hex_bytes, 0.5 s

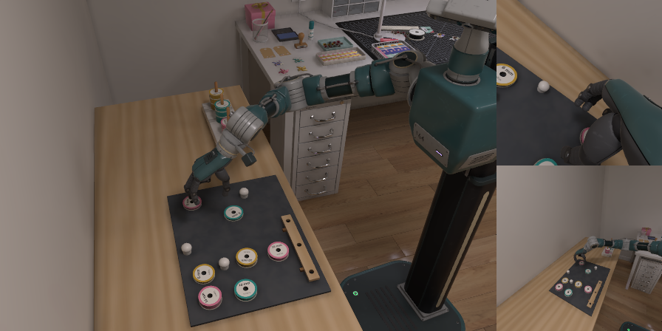R -122 820 853, -1 100 0, -96 -1 -28, 63, tips 15 8 124, 24 85 125, 6 86 125, -10 41 66, -21 39 59. Base. Camera 948, -2 64 76, 100 3 0

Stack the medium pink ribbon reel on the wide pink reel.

DB997C9457F08127E6591800800800800800800800800800800800800800800800800800800
